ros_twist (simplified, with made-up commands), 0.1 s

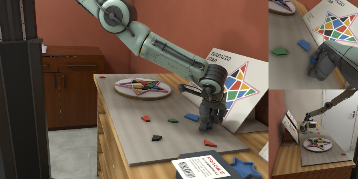R 630 381 12, 0 0 -100, -7 100 0, 10, tips 22 35 128, 24 76 130, 8 52 88, -13 49 78. Base. Camera 854 -368 409, -58 74 -34, 77 63 7

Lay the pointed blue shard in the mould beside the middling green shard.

twist: {linear: {x: 0.000, y: 0.000, z: 0.019}, angular: {x: 0.00, y: 0.00, z: 0.00}}
gripper: {position: 0.006}
thumb: {thumb_x: -0.001, thumb_y: 0.009, thumb_z: 0.001}
index: {index_x: 0.000, index_y: -0.015, index_z: 0.000}
middle: {middle_x: 0.000, middle_y: 0.000, middle_z: -0.018}
ring: {ring_x: 0.000, ring_y: 0.000, ring_z: 0.000}
cmd_vel: {linear: {x: 0.000, y: 0.000}, angular: {z: 0.00}}
